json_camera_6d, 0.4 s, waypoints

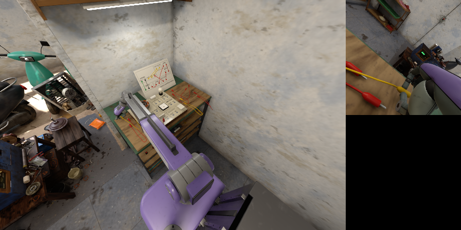R -445 26 1012, -5 59 80, -77 49 -41, 0, tips 17 38 103, 21 58 103, 7 32 71, -8 28 65, -17 31 57. Base. Head -42 50. Camera 1673, 0 -65 -76
{"arm": {"position": [-0.445, 0.026, 1.012], "rotation": [0.633, 0.640, -0.435, -0.772, 0.486, -0.408], "gripper": 0.000, "thumb": [0.017, 0.038, 0.103], "index": [0.021, 0.058, 0.103], "middle": [0.007, 0.032, 0.071], "ring": [-0.008, 0.028, 0.065], "little": [-0.017, 0.031, 0.057]}, "base": [0.000, 0.000, 0.000], "head": [-0.734, 0.866]}

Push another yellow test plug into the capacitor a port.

{"arm": {"position": [-0.450, 0.031, 0.988], "rotation": [0.221, 0.796, -0.564, -0.975, 0.170, -0.141], "gripper": 0.000, "thumb": [0.019, 0.050, 0.096], "index": [0.022, 0.046, 0.096], "middle": [0.007, 0.033, 0.070], "ring": [-0.008, 0.028, 0.063], "little": [-0.017, 0.031, 0.058]}, "base": [0.000, 0.001, 0.000], "head": [-0.734, 0.866]}
